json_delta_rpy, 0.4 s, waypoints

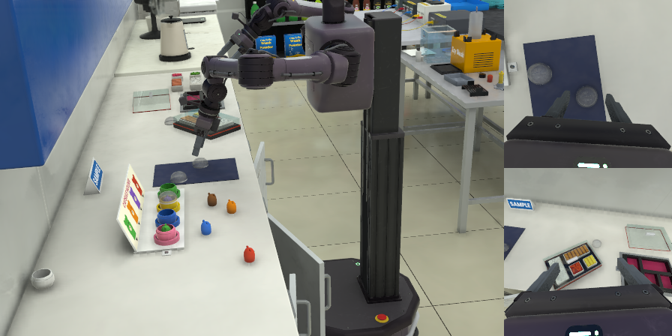R 404 -371 1108, 75 8 -66, 21 -97 11, 110. L 520 77 924, 33 -7 -94, -20 -98 0, 67. Base. Camera 450 2042 1664, -5 -92 -39, -100 8 -6

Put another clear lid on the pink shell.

{"right": {"position": {"x": 0.1, "y": 0.7, "z": 0.2}, "rotation": {"roll": -0.1, "pitch": 0.0, "yaw": 0.0}}, "left": {"position": {"x": 0.0, "y": 0.9, "z": -44.9}, "rotation": {"roll": -0.1, "pitch": 0.0, "yaw": 0.0}}, "base": {"forward": -0.1, "left": 0.2, "turn_left": 0.0}}
